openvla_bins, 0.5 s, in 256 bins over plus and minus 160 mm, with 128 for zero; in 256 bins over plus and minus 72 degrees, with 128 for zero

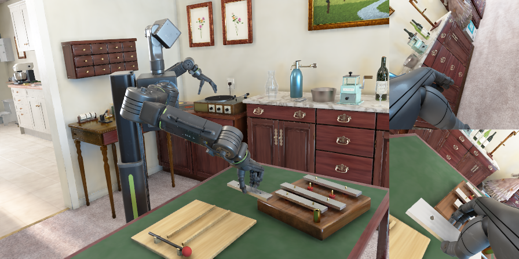R 166 180 1007, 7 96 26, 74 -22 63, 26, tips 13 20 104, 20 58 105, 5 59 105, -8 35 47, -18 35 43. L 75 -223 1960, 7 96 25, -99 9 -7, 81, tips 13 10 103, 18 -89 104, 3 -90 105, -11 -90 102, -24 -88 86. Base. Camera 568, -7 -96 -25

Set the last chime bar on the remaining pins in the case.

213 113 157 129 133 129 35 128 128 128 128 128 128 128 128 128 128 128 128 128 128 128 128 128 128 128 128 128 255 128 128 128 128 128 128 128 128 128 128 128 128 128 128 128 128 128 128
